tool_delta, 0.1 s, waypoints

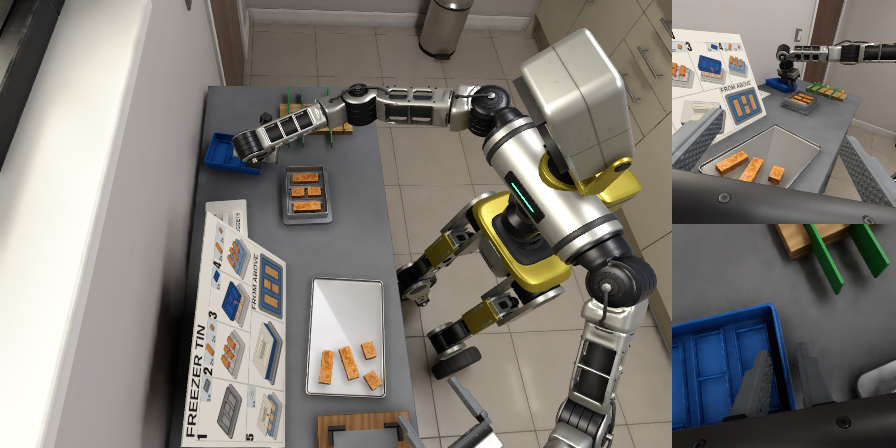R -131 996 768, 7 85 53, 99 0 -13, 24. L 229 808 96, -54 7 84, 84 8 54, 110. Base. Camera 1028, 7 87 48, 100 -8 0

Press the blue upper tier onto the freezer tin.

R500500499500500500500 L500500500 B500500500
